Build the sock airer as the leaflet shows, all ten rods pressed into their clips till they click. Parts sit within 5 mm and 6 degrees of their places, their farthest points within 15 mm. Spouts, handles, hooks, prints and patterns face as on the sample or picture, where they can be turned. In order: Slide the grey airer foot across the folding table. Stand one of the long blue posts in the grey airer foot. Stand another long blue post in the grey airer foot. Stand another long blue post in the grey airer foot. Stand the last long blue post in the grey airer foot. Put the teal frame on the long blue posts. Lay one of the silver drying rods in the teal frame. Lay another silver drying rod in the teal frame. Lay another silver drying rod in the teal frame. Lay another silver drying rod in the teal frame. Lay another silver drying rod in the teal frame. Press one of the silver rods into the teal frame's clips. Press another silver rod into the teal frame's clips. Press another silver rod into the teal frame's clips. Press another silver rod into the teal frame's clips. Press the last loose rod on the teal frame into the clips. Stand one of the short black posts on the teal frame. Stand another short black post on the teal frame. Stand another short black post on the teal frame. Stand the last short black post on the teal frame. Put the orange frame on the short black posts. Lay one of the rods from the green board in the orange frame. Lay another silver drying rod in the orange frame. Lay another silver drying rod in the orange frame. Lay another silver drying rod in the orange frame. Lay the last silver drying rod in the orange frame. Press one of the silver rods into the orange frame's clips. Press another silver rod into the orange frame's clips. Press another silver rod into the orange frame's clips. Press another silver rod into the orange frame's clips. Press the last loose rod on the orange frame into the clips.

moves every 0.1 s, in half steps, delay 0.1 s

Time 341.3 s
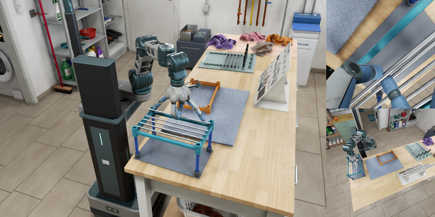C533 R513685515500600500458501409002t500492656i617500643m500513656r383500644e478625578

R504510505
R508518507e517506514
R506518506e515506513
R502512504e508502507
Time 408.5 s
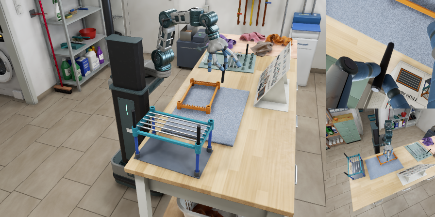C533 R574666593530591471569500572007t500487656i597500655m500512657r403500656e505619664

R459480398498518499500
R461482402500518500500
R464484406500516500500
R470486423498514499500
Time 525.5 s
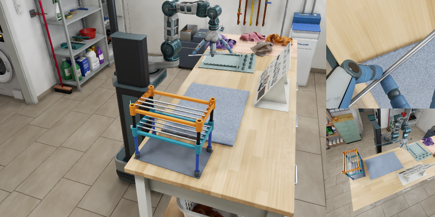C533 R570676674500600500497500400002t500492656i618500643m500513656r382500643e509615711

R482430418500536500500
R484430419500536500500
R483432421500534500500
R482434423500532500500
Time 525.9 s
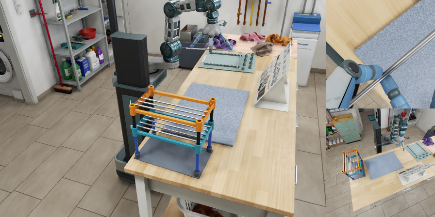C533 R566661657500600500472500404002t500492656i618500643m500513656r382500643e513615701

R485450434500528500500
R489474450499522502500
R496492470499514502500
R499498486
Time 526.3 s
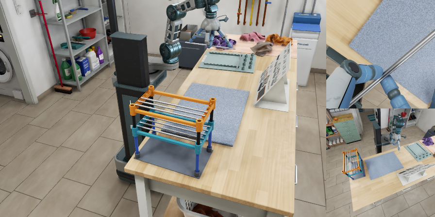C533 R562653644500600500454500411002t500492656i618500643m500513656r382500643e517617692

hold
hold
Rt500512493m500477486
hold
hold
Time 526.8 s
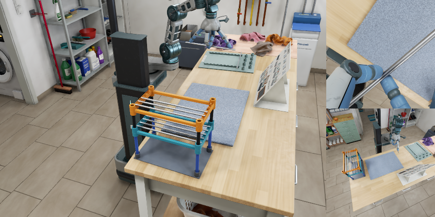C533 R562653643500600500453500412002t500492656i618500643m500512657r382500643e517617691

B499500500
B493500500
R500500500 B485500501
B477500502
B469500502
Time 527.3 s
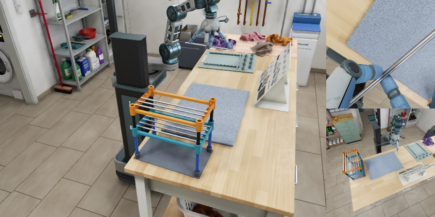C533 R561653640500600500453500412002t500492656i618500643m500512657r382500643e515617686

B462500502
B455500503
B449500504
B444500504
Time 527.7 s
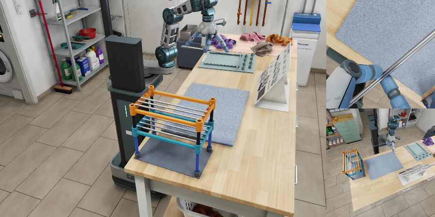C533 R554653624500600500454500411002t500492656i618500643m500512657r382500643e507617669

B440500504
B436500504
B433500505
B430500505
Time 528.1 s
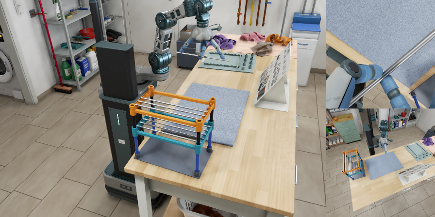C533 R544653600500600500455500411002t500492656i618500643m500512657r382500643e497617644

B429499505
B430499504
B431500503
B432500502
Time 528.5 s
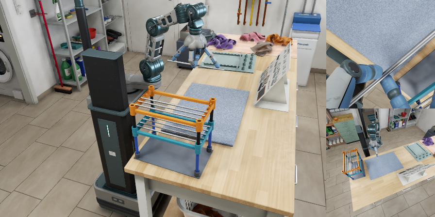C533 R533653573500600500456500410002t500492656i618500643m500512657r382500643e485617616

B434500504
B438500504
B443500504
B448500504
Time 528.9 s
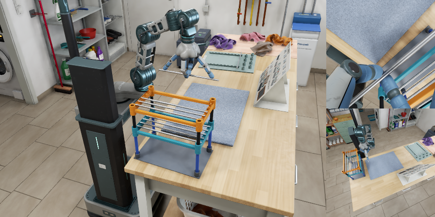C533 R523653548500600500457500410002t500492656i618500643m500512657r382500643e475617591

B454500503
B460500503
B467500502
B475500502
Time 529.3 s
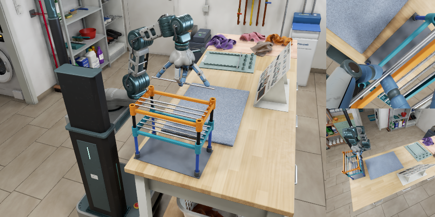C533 R517653531500600500458500409002t500492656i618500643m500512657r382500643e469617575

B483500501
B490500501
hold
hold
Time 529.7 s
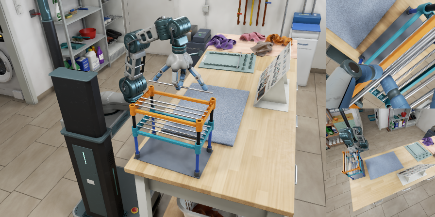C533 R515653525500600500458500409002t500492656i618500643m500512657r382500643e467617570

Rm500477485r507500505
hold
hold
hold
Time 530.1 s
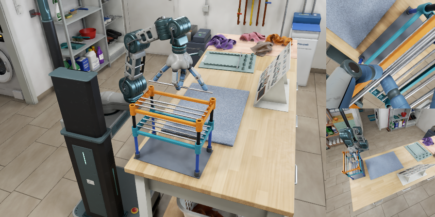C533 R515653525500600500458500409002t500492656i618500643m500512657r383500643e467617571

hold
R495500481
R490502462
R484506440
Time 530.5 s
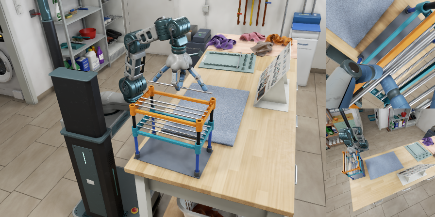C533 R514653521500600500458500409002t500492656i618500643m500512657r383500643e468617568

R481508432
R484514443
R490518462
R496514484
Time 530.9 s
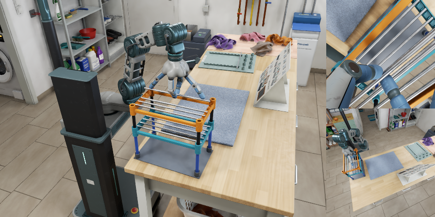C533 R510656510500600500458500409002t500492656i618500643m500512657r383500643e468618561

hold
hold
hold
R501510503
R501518503
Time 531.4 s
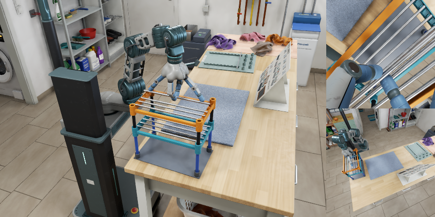C533 R510656509500600500458500409002t500492656i618500643m500512657r383500643e468618561

R501518503
R502512501
R502506501
hold
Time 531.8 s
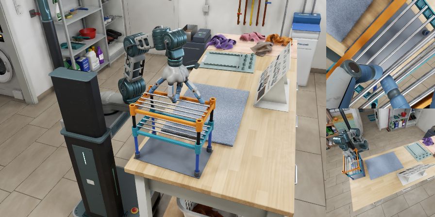C533 R511660510500600500458500409002t500492656i618500643m500512657r383500643e467618563

hold
hold
R498504499t500506497i497500503m500487493r503500503
R498506499t500499500i501500500m500499500r501500500
R500506500t500498500i499500500m500502500r501500500
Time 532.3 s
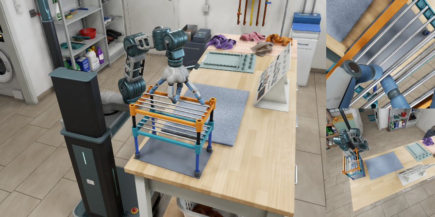C533 R511661510500600500458500409003t500491657i618500643m500513657r382500644e467618563

R499500502t500496499i501500499m500504499
R499492502t500492500m500506499r499500499
R498484499t500492500i504500497r496500498
R500476500t500495501i504500497m500502501
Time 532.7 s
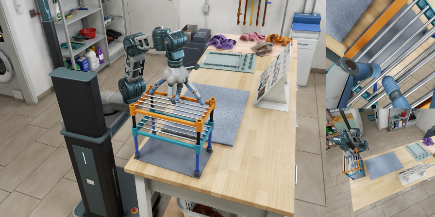C533 R510660510500600500458500409015t500484656i619500642m500518656r382500643e467618563

R500470500i504500497r495500496
R500478500m500500501
hold
Ri501500499
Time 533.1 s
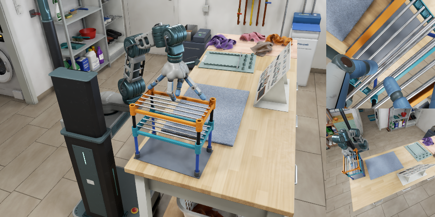C533 R510655510500600500458500409019t500481657i623500639m500519658r377500639e468619561

Rr499500499
hold
R505500512500496500500t500502499m500496498
R515500534500488500500t500506497i498500502m500489495r502500501
R527502561500478500500t500502499i499500500m500496498r500500499
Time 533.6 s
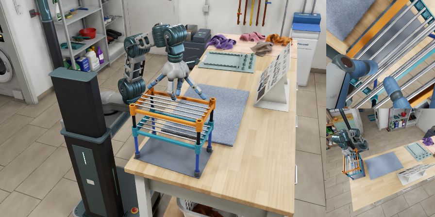C533 R512655512500600500462500408013t500483656i624500638m500515656r377500639e468618563

R538506584500470500500t500506497i498500502m500490495r503500503
R544510596500464500500t500510495i495500504m500485492r505500504
R546516605500460500500t500511494i493500506m500483490r507500505
R546524605500460500500t500494504i503500497m500510506r497500497
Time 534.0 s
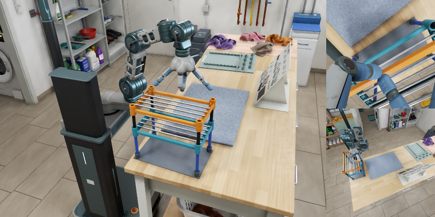C533 R521658531500600500486500401000t500490653i619500643m500505651r382500643e468617574

R547532603500460500500t500494504i503500498m500508505r497500498
R546538602501460498500t500492504i505500495m500510506r494500495
R545544599501460498500t500497502m500506503
R542548595500460500500t500499501r498500498
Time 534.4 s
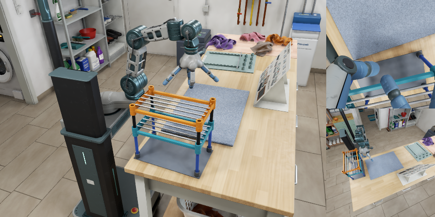C533 R531665553500600500515500401013t500483657i623500639m500515657r377500639e468616585

R542554593500462500500
R542558593500462500500
R542560593500460500500e516504525
R540562592500460500500
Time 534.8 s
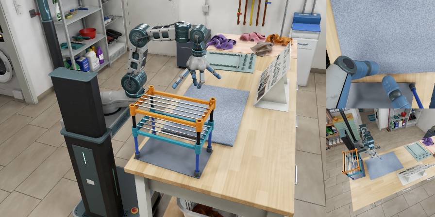C533 R541678572500600500543500410014t500483658i624500638m500516658r376500638e472617591

R542560588501460498500
R540560592501460498500
R542560593501460498500
R541560590501462498500
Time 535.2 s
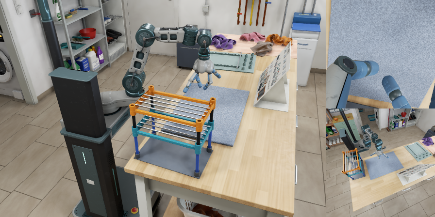C533 R550690591500600500567500426015t500483658i624500638m500516658r376500638e479619597

R541560590501462498500
R540560592500460500500
R541560590500460500500
R541560590501460498500
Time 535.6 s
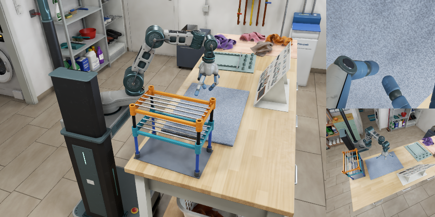C533 R559703610499600500586501448015t500483658i624500638m500516658r376500638e489625604

R540558587501462498500
R536550578501466498500
R530540561501474498500
R518524538501484498500
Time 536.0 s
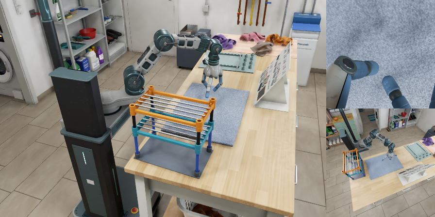C533 R567714626499600500596501471015t500483658i624500638m500516658r376500638e499633612

R507510516
hold
hold
hold
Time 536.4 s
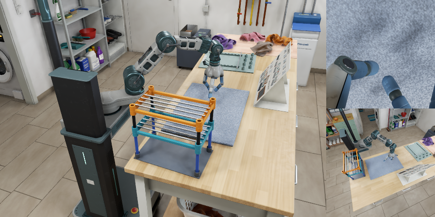C533 R568716628500600500596500473015t500483658i624500638m500516658r376500638e500634613

hold
B504500500
B510500500
B518500500
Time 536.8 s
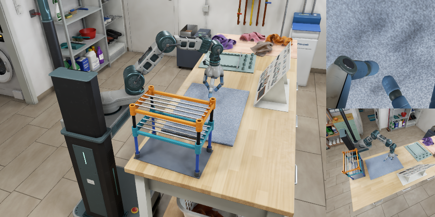C533 R569715629500600500596500473015t500483658i624500638m500516658r376500638e500634615

B525500499
B532500499
B539500498
B545500498
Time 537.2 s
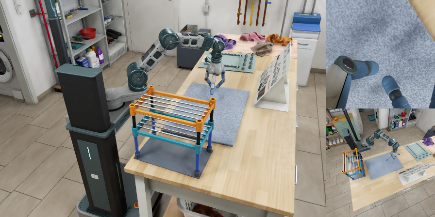C533 R574715642500600500596500473015t500483658i624500638m500516658r376500638e505634627

B551500498
B556500498
B560500497
B563500497
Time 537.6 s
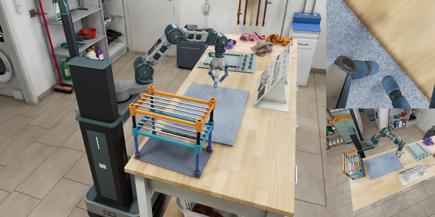C533 R583716664500600500596500473015t500483658i624500638m500516658r376500638e514634649

B566500497
B569500497
B571500497
B572500498
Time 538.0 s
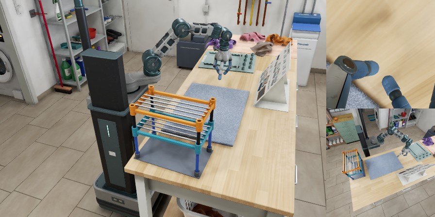C533 R594716690500600500596500472015t500483658i624500638m500516658r376500638e525634677

B571500498
B570500497
B569500497
B567500497
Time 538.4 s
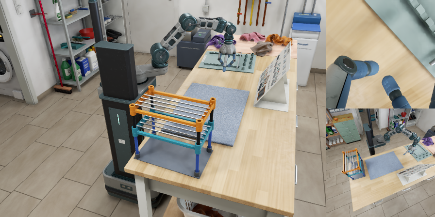C533 R605716718500600500596500471015t500483658i624500638m500516658r376500638e536634705

B563500498
B559500498
B555500498
B550500498
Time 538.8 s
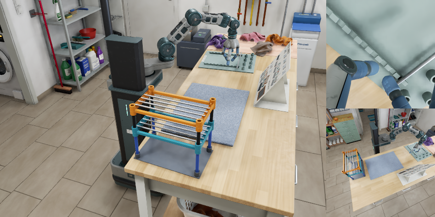C533 R615716742500600500596500471015t500483658i624500638m500516658r376500638e546634729

B544500498
B538500499
B531500499
B524500499
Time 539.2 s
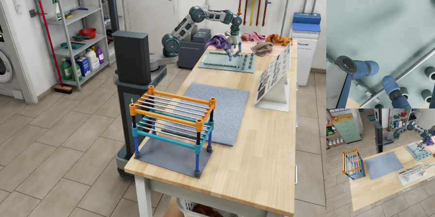C533 R622716757500600500595500470015t500483658i624500638m500516658r376500638e553634744

B517500499
B510500500
hold
hold
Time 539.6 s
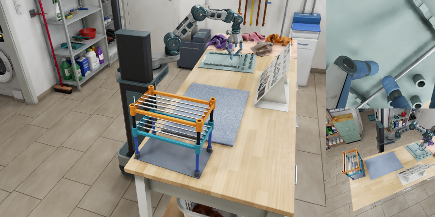C533 R624716761500600500595500470015t500483658i624500638m500516658r376500638e555634749

hold
hold
R500500484 B500500500
R500500468
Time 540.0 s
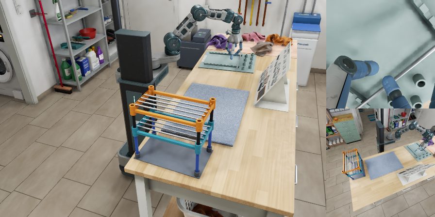C533 R624716760500600500595500470015t500483658i624500638m500516658r376500638e555634748

R501500473500502500500
R500502491
hold
hold
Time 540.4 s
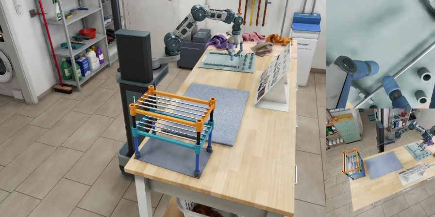C533 R624716757500600500595500469015t500483658i624500638m500516658r376500638e555634746

hold
R523504504
R543510509
R554516510
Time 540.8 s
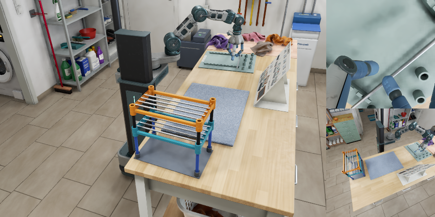C533 R628717757500600500595500469015t500483658i624500638m500516658r376500638e558638747

R548520509
R531524506
R514526503
R503524502
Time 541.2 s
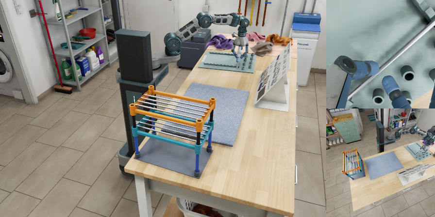C533 R635722758499600500595500469015t500483658i624500638m500516658r376500638e565647748

R500522500
R500522500
R500518500
R500510500
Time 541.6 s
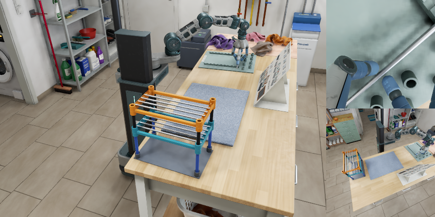C533 R635726758500600500595500469015t500483658i624500638m500516658r376500638e565648748

hold
R500500500
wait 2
Rt500505500m500495500
hold
Rt500506500m500494500
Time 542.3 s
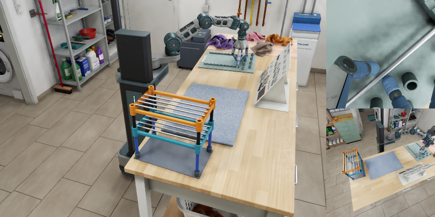C533 R636726758500600500595500469010t500486658i624500638m500514658r376500638e565648748

Rt500506500m500494500
Rt500502499m500498499
Rt500507495i499500501m500489493r503500503
Rt500512492i495500504m500480487r505500505
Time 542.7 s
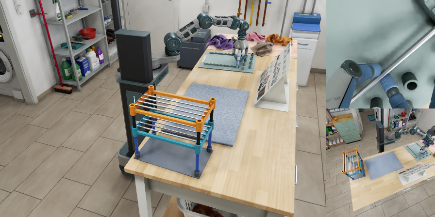C533 R635726758500600500595500469005t500489658i624500638m500512659r376500638e565648748

Rt500516490i493500506m500476484r507500506
Rt500514491i493500506r507500505
Ri493500505r507500505
Rt500514492i493500505r507500505
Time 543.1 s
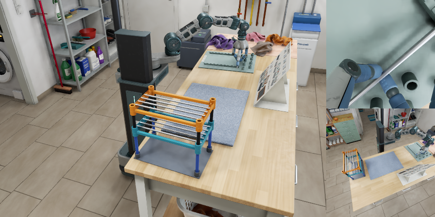C533 R636727758500600500595500469001t500490656i620500642m500510657r380500642e565648748

Ri493500505
R500490500
R500474500
R496460495501502498500
